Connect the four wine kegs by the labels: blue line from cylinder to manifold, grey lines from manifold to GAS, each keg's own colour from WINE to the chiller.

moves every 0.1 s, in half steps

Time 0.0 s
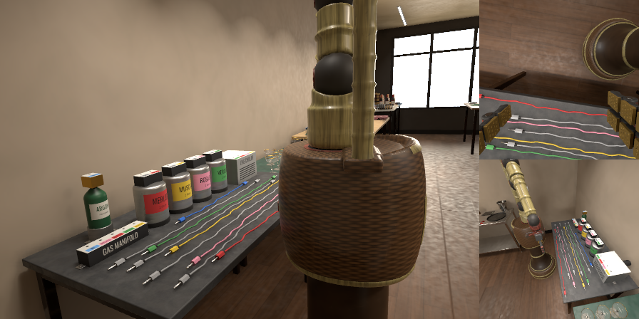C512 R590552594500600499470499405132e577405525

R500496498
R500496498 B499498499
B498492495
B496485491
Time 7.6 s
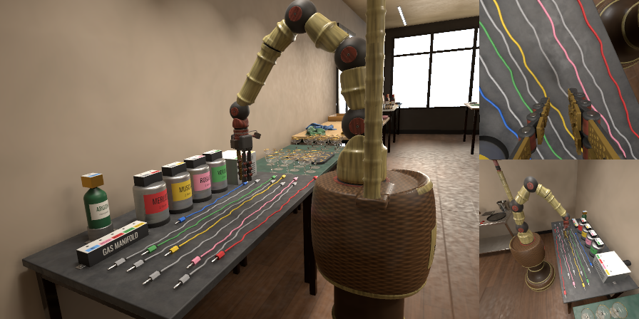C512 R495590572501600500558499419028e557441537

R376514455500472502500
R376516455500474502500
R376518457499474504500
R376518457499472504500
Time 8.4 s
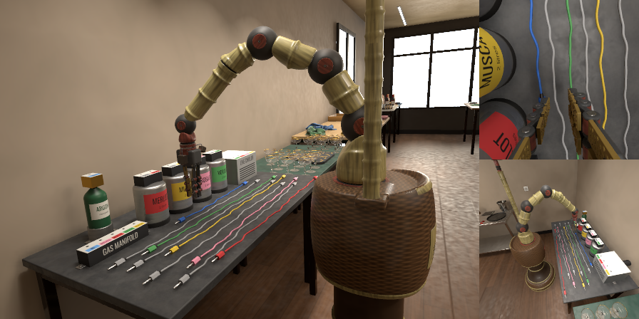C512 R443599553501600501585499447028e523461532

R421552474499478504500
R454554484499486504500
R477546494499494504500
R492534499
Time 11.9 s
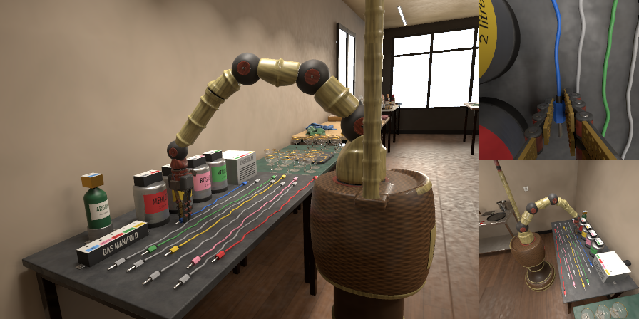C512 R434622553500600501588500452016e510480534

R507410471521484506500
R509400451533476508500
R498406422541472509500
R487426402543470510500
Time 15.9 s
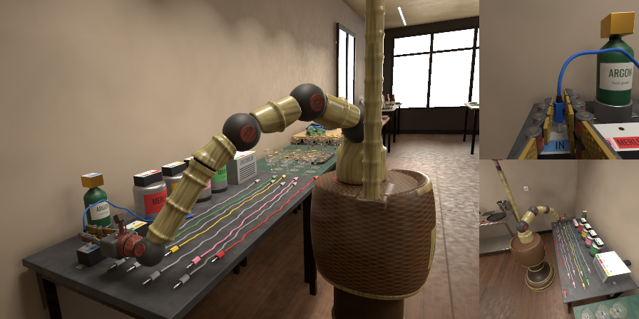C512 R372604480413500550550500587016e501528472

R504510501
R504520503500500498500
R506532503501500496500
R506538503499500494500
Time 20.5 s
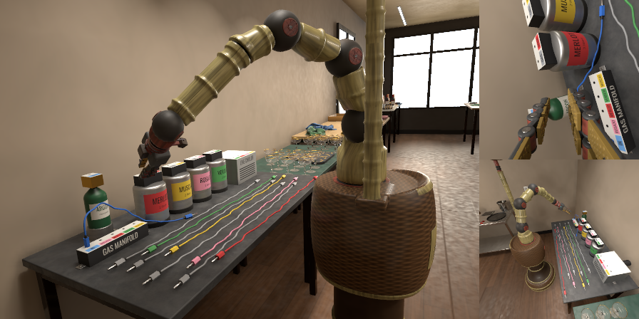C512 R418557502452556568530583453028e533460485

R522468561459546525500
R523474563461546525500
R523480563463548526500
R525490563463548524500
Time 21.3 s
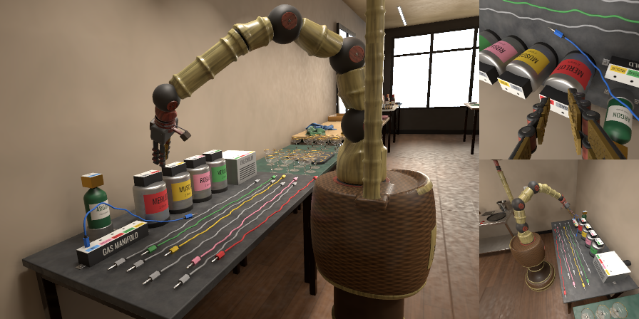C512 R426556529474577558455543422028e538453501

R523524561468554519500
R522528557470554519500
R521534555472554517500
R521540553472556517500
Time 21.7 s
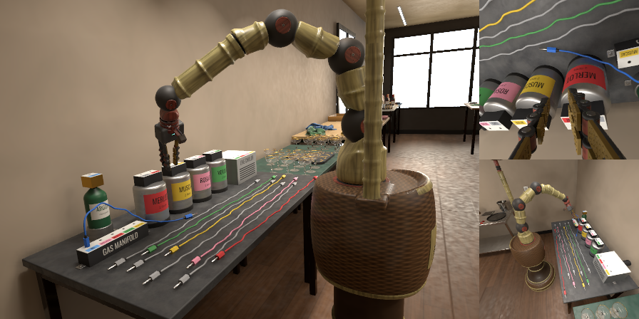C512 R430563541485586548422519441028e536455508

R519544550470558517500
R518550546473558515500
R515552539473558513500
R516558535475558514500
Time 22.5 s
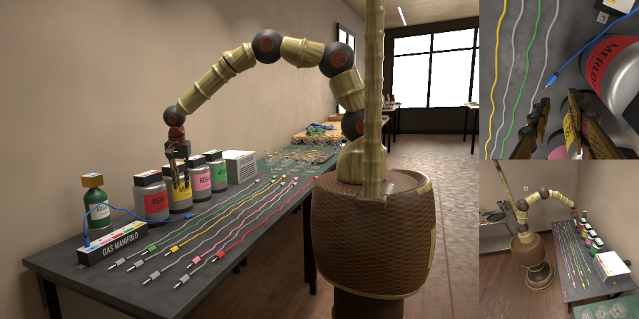C512 R435589556497598519403493522028e527465524

R508568514476560508500
R506570509479560506500
R507568507479558506500
R506562503483546503500
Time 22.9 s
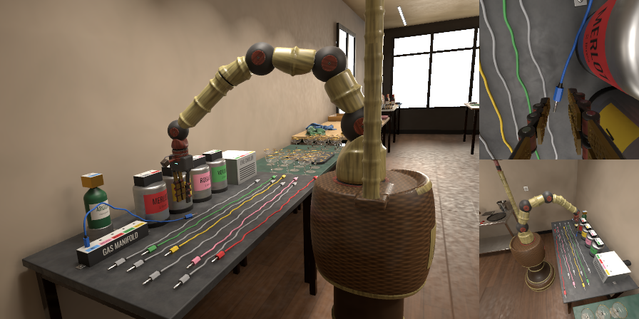C512 R436605557499600504422496562028e521474531

R504554503487532502500
R502544498494516499500
R504534501
R502516500500500500500
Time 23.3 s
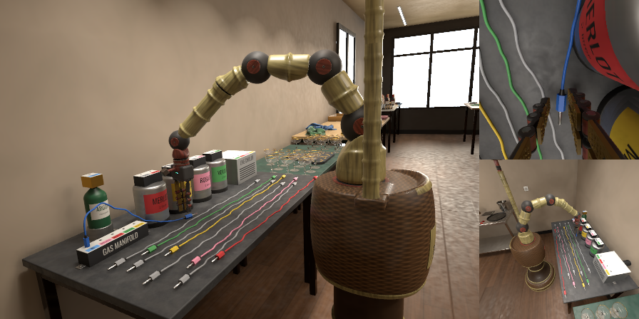C512 R436614557500600501429500570028e518480534

hold
hold
hold
R501518504500496500495
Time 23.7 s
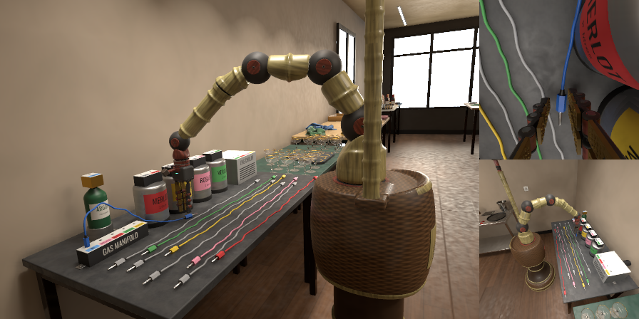C512 R436615557500600500429500570028e517481534

R501538508500492500500
R503540507
R500524502
R502510500
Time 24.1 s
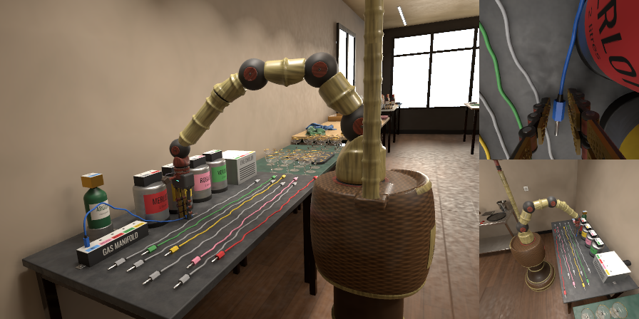C512 R436623558500600500426500568024e515486535

R504504499
hold
hold
R502498500500500500477
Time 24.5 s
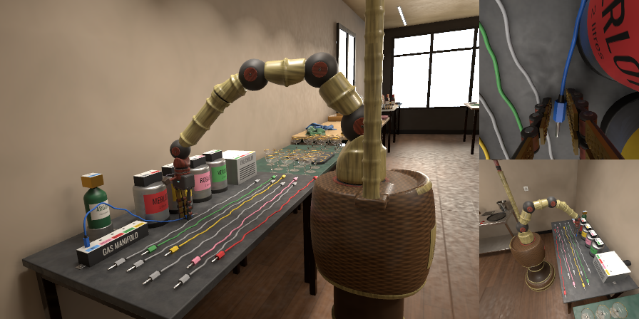C512 R436623558500600500426500568022e515486535

hold
hold
hold
hold
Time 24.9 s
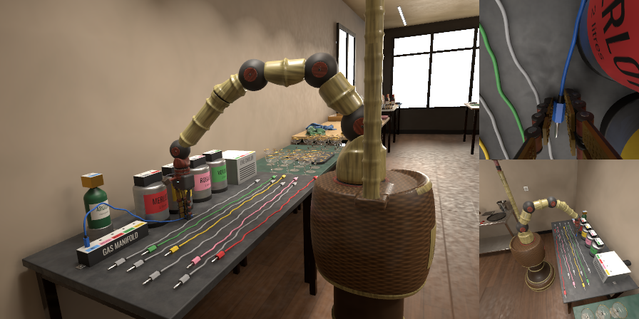C512 R436623558500600500426500568017e514487535

hold
hold
hold
hold
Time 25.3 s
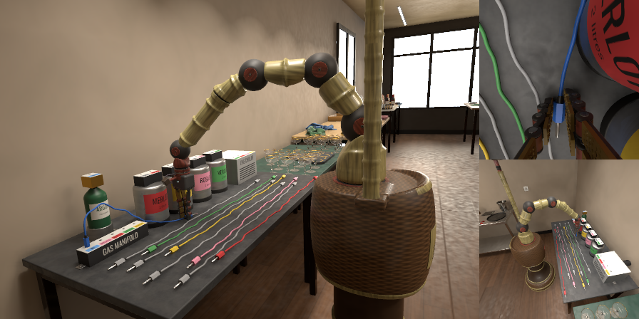C512 R436623558500600500426500568016e514487535

hold
hold
R504468501497500504500
R507436497494502509500
R509400497488506520500
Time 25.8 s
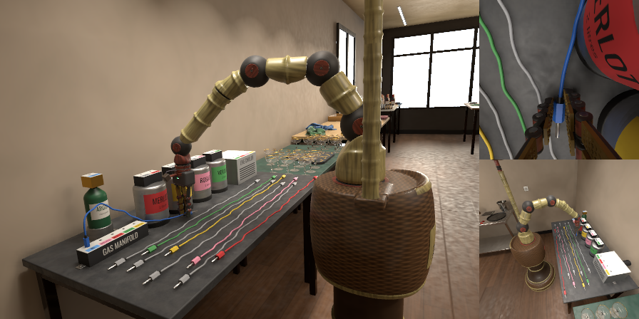C512 R436617558497600499427499568015e518481535

R513382494481510529500
R509368494477512537500
R505366493475512538500
R492368488475512538500
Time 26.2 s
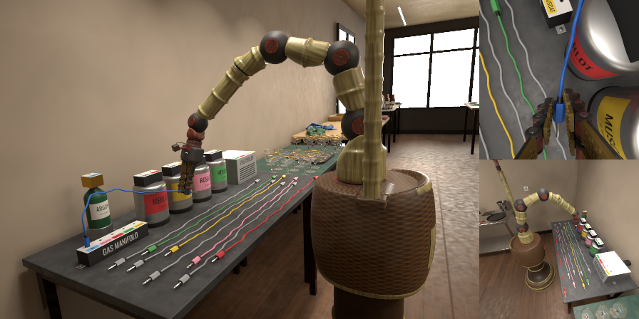C512 R438592556472595485434492575015e536463535

R475372483475512538500
R451380477475512538500
R432390473475512538500
R414402468474512540500
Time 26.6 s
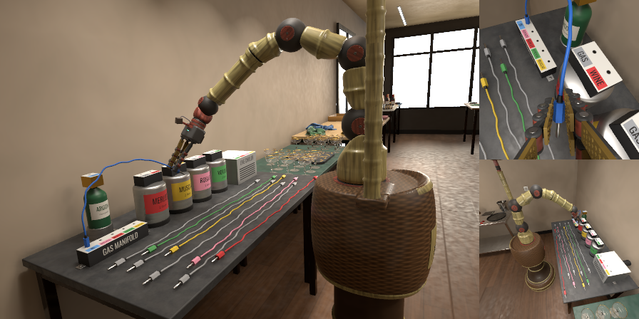C512 R428567551445580474444488582015e548456533

R405414464474512540500
R397420463476512540500
R397422463476512542500
R397422463476514542500
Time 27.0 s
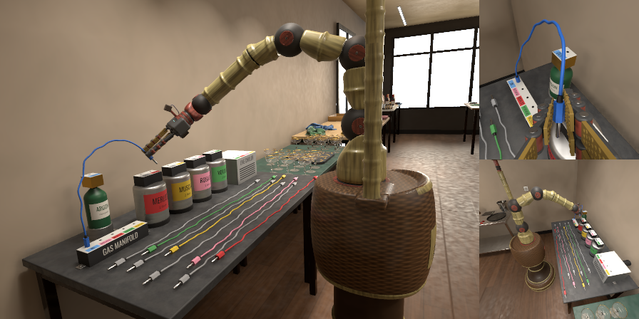C512 R407550544424556468455489588015e546461532

R397424463474514542500
R393432462474512542500
R387446463476512542500
R381466462476514542500
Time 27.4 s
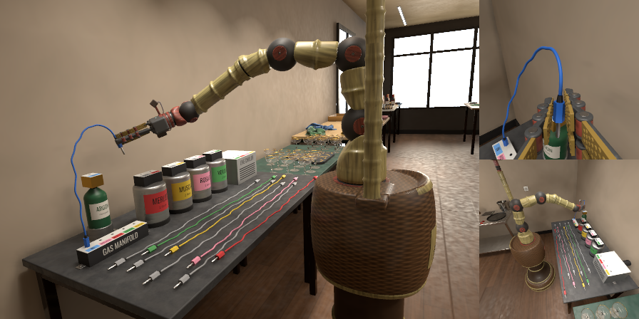C512 R383537536409526468465494594016e537474530

R382490464476514540500
R402520470482512531500
R429538479488508520500
R464544487
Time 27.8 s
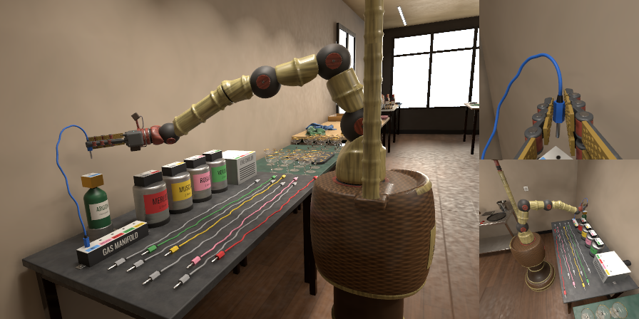C512 R361540530404502473473499596016e523495527

R491540494
R505530497
R504522499500500502500
R502512498
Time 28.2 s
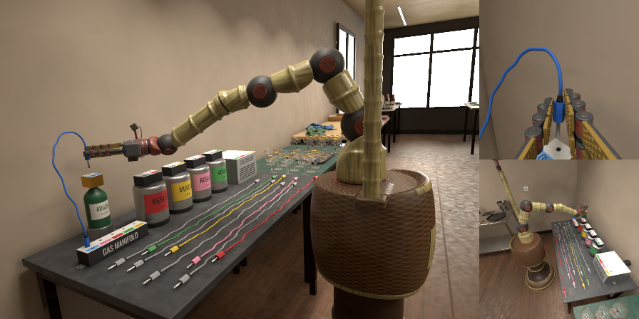C512 R359547529403500474474500597016e520502527

R500504500
hold
R504496501
hold
hold
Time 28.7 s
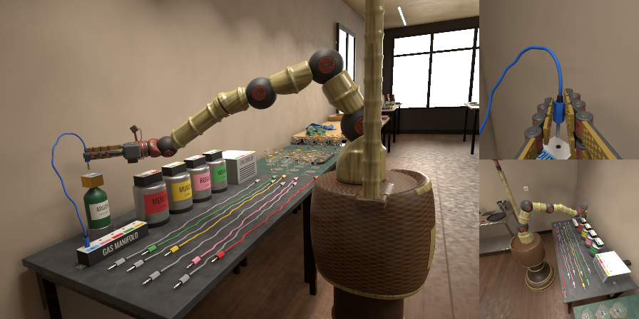C512 R359548529403500474474500597016e520503527

R504506501
R504518501
R504520501
R504514501
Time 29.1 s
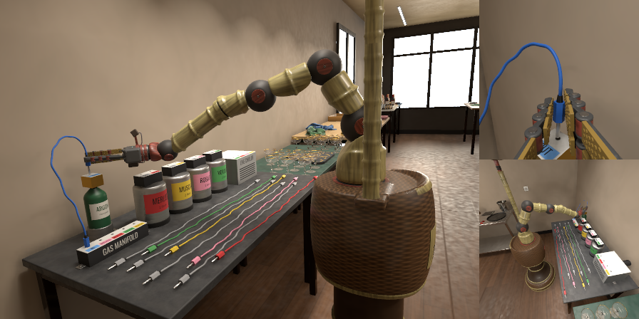C512 R359553529403500474474500597016e519505527

R504508501
R504506499
R507506495
R510508492
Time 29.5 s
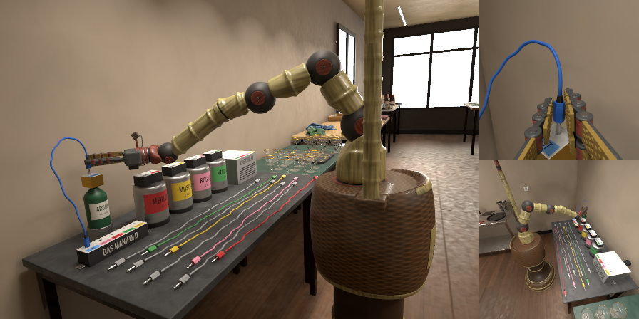C512 R359555529403500474474499597016e519506527

R508504491
hold
R505500497
hold
hold
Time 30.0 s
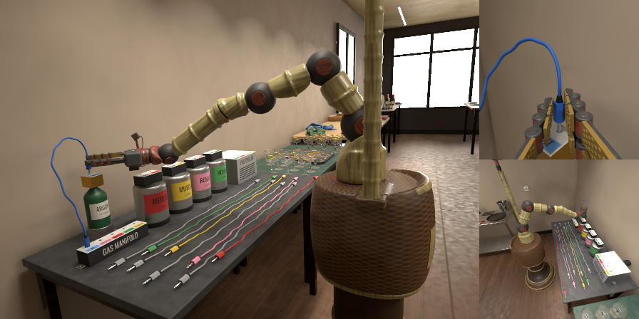C512 R360555529403500475475499597016e519507527

R505512497
R505524497498498498500
R505538497499498496500
R505552497499500492500
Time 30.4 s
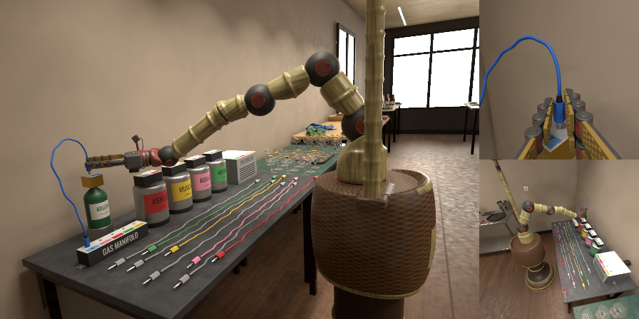C512 R359558528404499474474499596016e518509527

R506558499500502490500
R506568499501502486500
R508576499499500486500
R508574499499500484500
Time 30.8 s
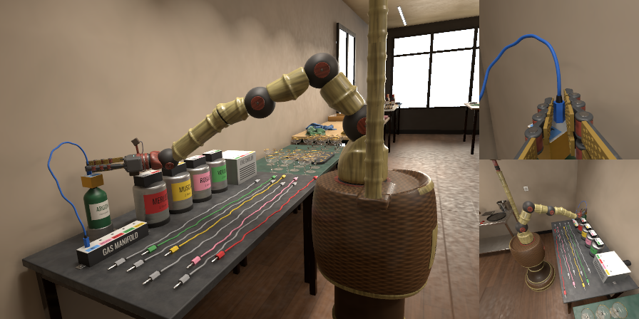C512 R359560528403500474474499597016e516511527

R508576499
R508572499
R508548499498500487500
R508522499497500493500
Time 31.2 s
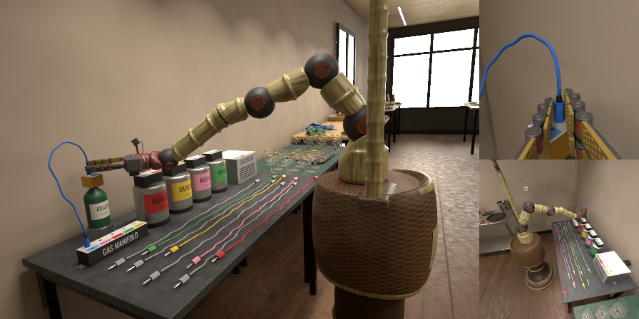C512 R359560528403500474474499597016e516511528

R509506497498500498500
R509496497498500500510
R509494497498498500508
hold
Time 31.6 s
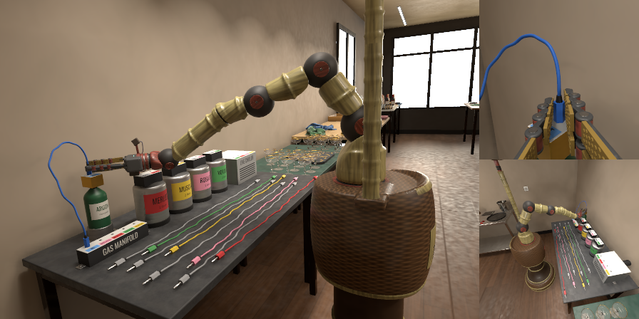C512 R359560528404500474474499596016e517509527

R506492499498500500500
hold
R506494501
hold
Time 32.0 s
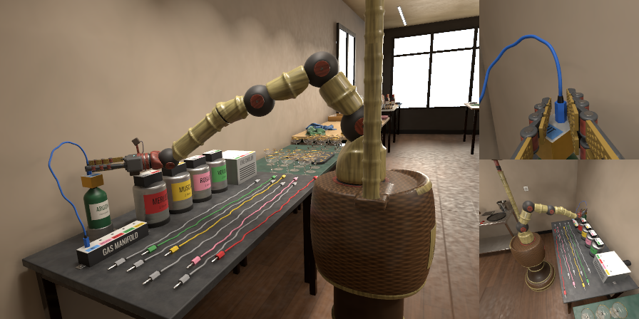C512 R360560528403500474474500597024e518509527

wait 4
R504494499
hold
hold
hold
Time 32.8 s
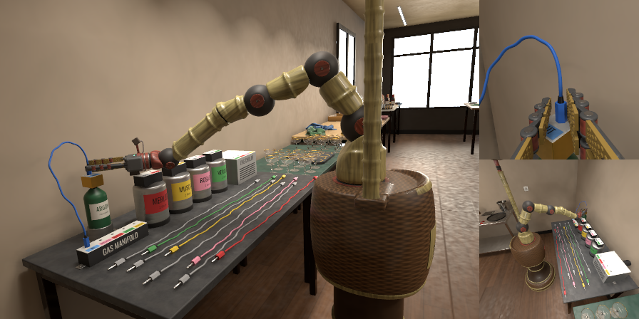C512 R360560528403500474474500597024e518509527

R533492510499502494500e518494499
R564488518498504489500
R591480525496506487500
R603482527497506485504
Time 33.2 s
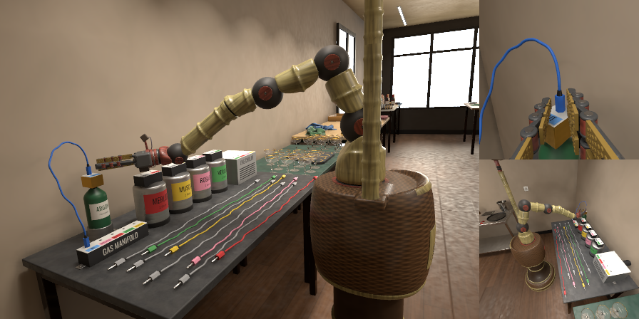C512 R371558531403506477477503597024e528501527

R607486527507500485500
R605490525523490488500
R599494516536478490500
R591500504548468494500
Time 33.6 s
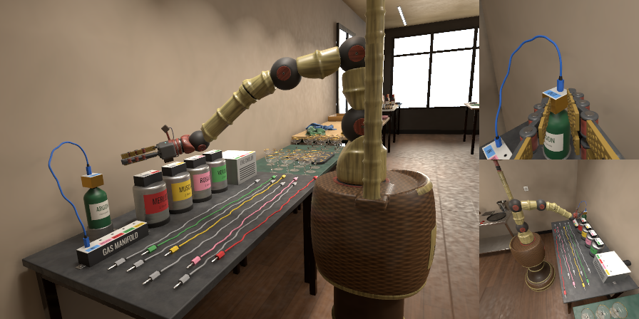C512 R393556535405517473471491595027e543486528

R581504490553460497500
R573510477553456499500
R565516465551454501500
R559520456548454503500
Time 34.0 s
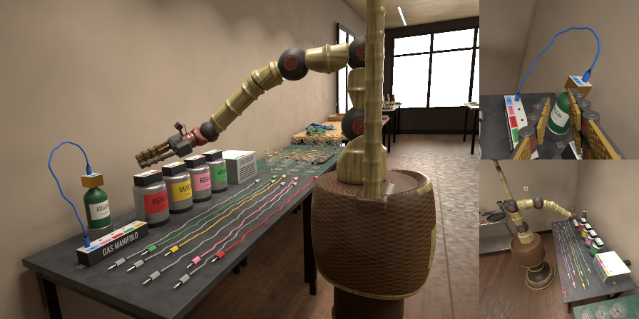C512 R408559531416531456446459573028e549480530

R548522450546452504500
R540524446546450506500
R532524447543448508500
R528524444541446509500
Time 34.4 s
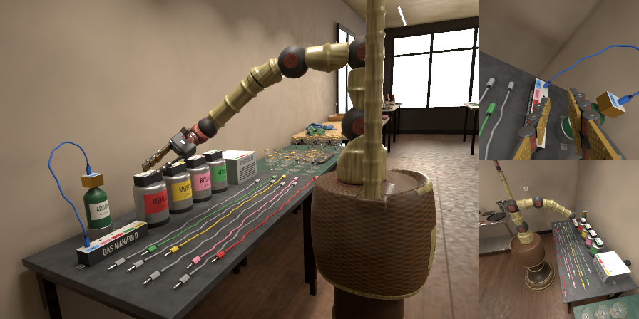C512 R417565520432545441430437533028e548478530

R526524446541446511500
R524526447540448513500
R519524449538448513500
R519526449538446513500
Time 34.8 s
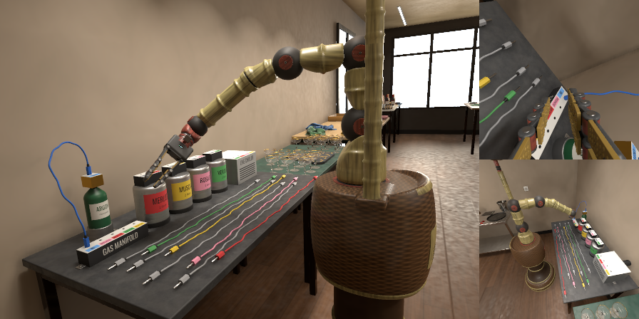C512 R421571509452558434432428486028e543480528

R515524450536446515500
R513524452534448514500
R511526453534446514500
R509526453534446514500
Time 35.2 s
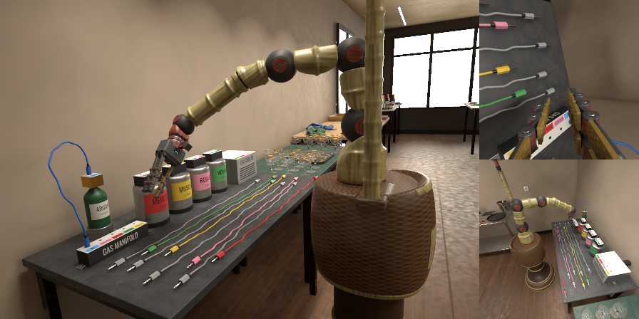C512 R423577498472571436454431444028e536482523

R504526454534446516500
R502528456532446516500
R498528457532446516500
R496528457532446516500
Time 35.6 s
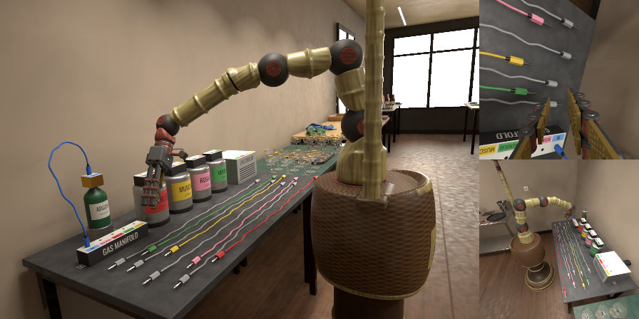C512 R423584489487583446491445417028e529485517

R491528458532444516500
R489530459530444516500
R486530463530444516500
R486532465530444516500
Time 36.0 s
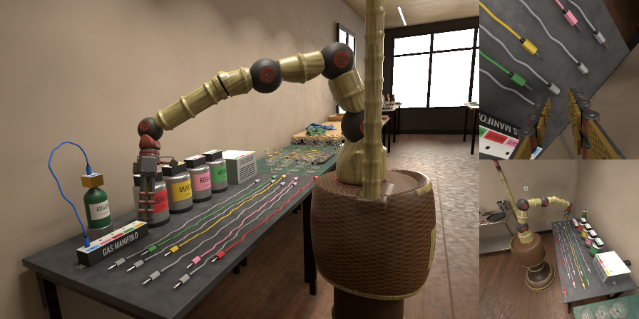C512 R420592480497593463533466412028e522490508

R488534465530444514500
R488538467532446512500
R489542472532446512500
R492546476531444510500
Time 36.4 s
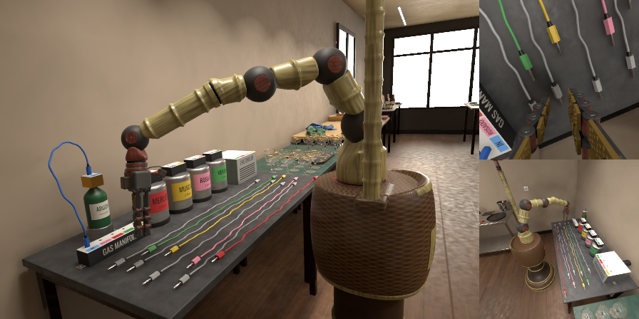C512 R417601473499599485569489428028e516496498

R495548483528452505500
R496546487520466504500
R499542492510482502500
R501530496504494501500
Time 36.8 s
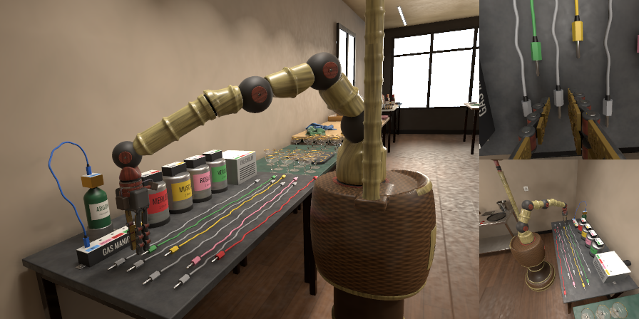C512 R415611470500600500586500449028e512504491

R502518500
R504506501500500500500
hold
hold
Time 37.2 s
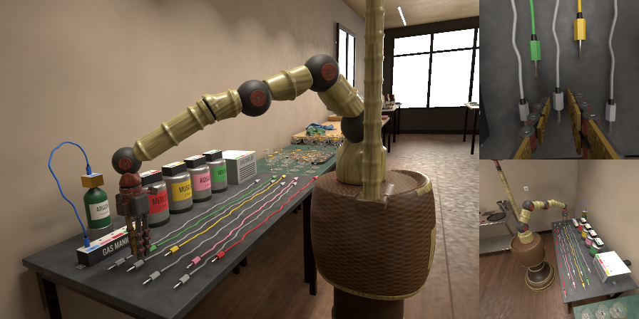C512 R415614470500600500586500449028e512506491

R502498500
R503516505
R505534507500502500500
R505536507
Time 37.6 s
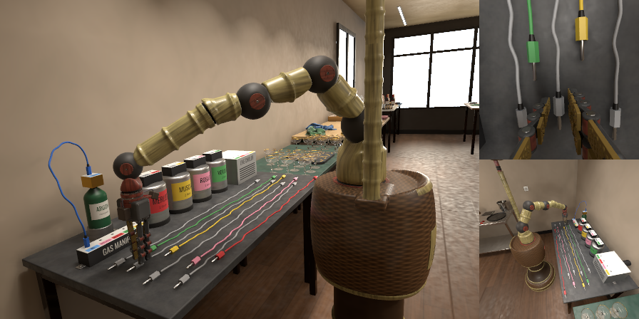C512 R415620471500600500586500448028e511508491

R504526503
R502512500
hold
R504498501
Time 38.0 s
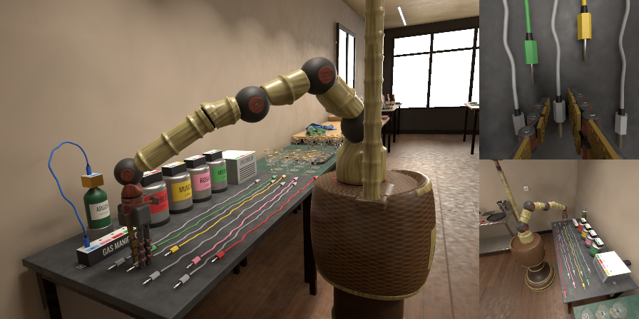C512 R415623471500600500586500448028e510510491

R504498501500500500472
Re500532502
Re502530502
hold
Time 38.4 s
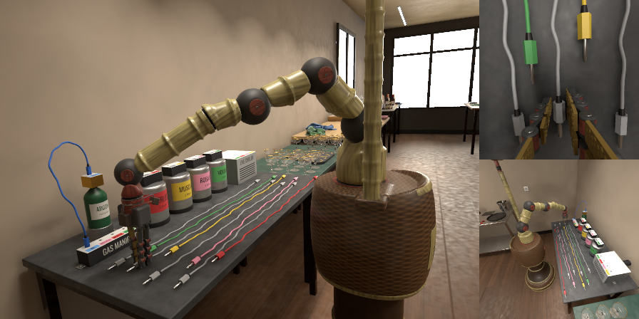C512 R415623471500600500586500448018e510512491

hold
hold
hold
hold
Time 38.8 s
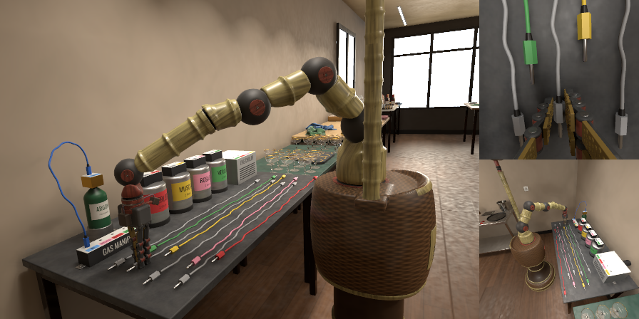C512 R415623471500600500586500448016e511512491

hold
hold
hold
hold
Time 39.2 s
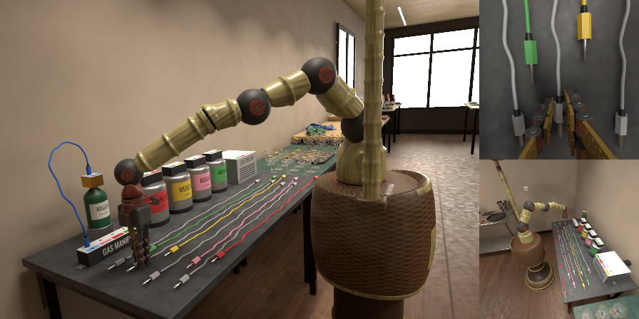C512 R415623471500600500586500448016e511512491

R508468501506494503500
R511440504515488505500e513476484
R512420510531478508500e523470472
R515422521545468510500e529474463
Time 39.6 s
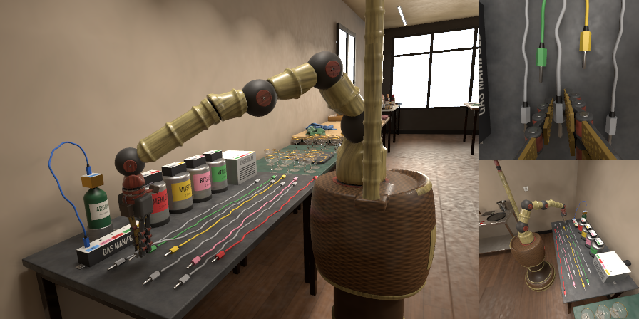C512 R417612472495599515591511460016e515506489

R510426532552462514500
R508432544554462514500
R508438554554464514500
R505442562554464514500
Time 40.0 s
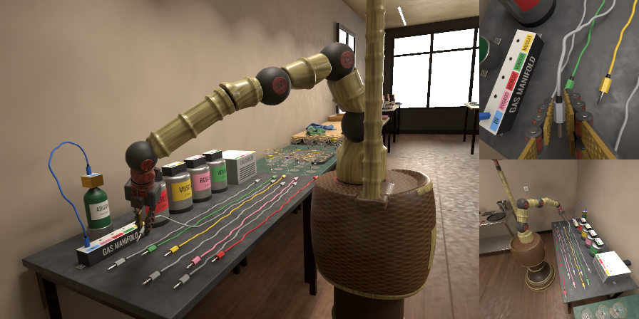C512 R418598482477585547595530494016e525498484

R504450568554462514500
R501456571554462514500
R501460573554462514500
R499460575554462514500
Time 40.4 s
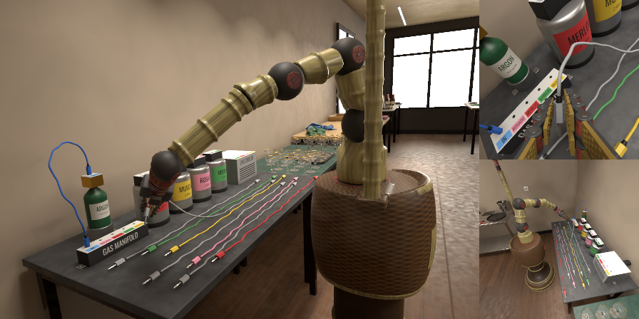C512 R418590497453560565588533533016e534495485

R490464575554462514500
R481468572552462514500
R468476565552462514500
R454484561554462516500
